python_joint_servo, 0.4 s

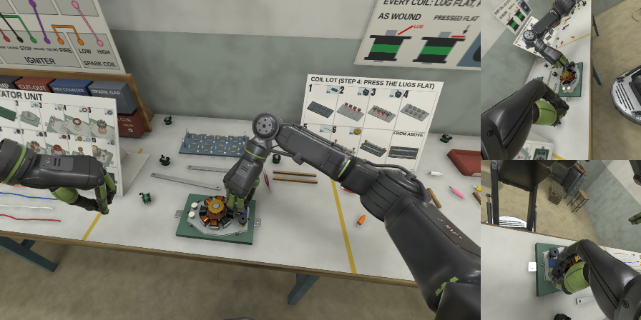R joints 62 23 -64 80 99 -93 -82, 431 -50 865, 1 1 -100, -71 71 0, 24, tips 15 26 124, 24 64 126, 7 64 125, -10 40 66, -22 39 60. L joints 76 81 -67 124 110 -66 -29, 359 247 1006, -1 0 -100, -36 93 0, 0, tips 16 -46 123, 24 -50 126, 6 -47 124, -10 -42 58, -22 -41 53. Torso joints 407. Base. Head -6 46. Camera 103 -6 1377, 69 -7 -72, -10 -100 0
right.servo_j([1.074, 0.397, -1.116, 1.394, 1.720, -1.631, -1.438])
right.gripper.move(0.024)
right.move_thumb(0.015, 0.026, 0.124)
right.move_index(0.024, 0.064, 0.126)
right.move_middle(0.007, 0.064, 0.125)
right.move_ring(-0.010, 0.040, 0.066)
right.move_little(-0.022, 0.039, 0.060)
left.servo_j([1.330, 1.409, -1.172, 2.158, 1.926, -1.155, -0.502])
left.gripper.move(0.000)
left.move_thumb(0.016, -0.046, 0.123)
left.move_index(0.024, -0.050, 0.126)
left.move_middle(0.006, -0.047, 0.124)
left.move_ring(-0.010, -0.042, 0.058)
left.move_little(-0.022, -0.041, 0.053)
torso.move(0.407)
base.move(0.000, 0.000, 0.000)
head.move(-0.099, 0.799)

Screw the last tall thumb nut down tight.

right.servo_j([0.967, 0.551, -1.052, 1.655, 1.556, -1.328, -0.873])
right.gripper.move(0.019)
right.move_thumb(0.015, 0.027, 0.123)
right.move_index(0.024, 0.059, 0.125)
right.move_middle(0.007, 0.061, 0.125)
right.move_ring(-0.010, 0.040, 0.067)
right.move_little(-0.021, 0.039, 0.059)
left.servo_j([1.330, 1.407, -1.172, 2.156, 1.926, -1.155, -0.503])
left.move_thumb(0.016, -0.052, 0.121)
left.move_index(0.023, -0.046, 0.123)
left.move_middle(0.006, -0.045, 0.123)
left.move_ring(-0.010, -0.042, 0.057)
head.move(-0.099, 0.801)
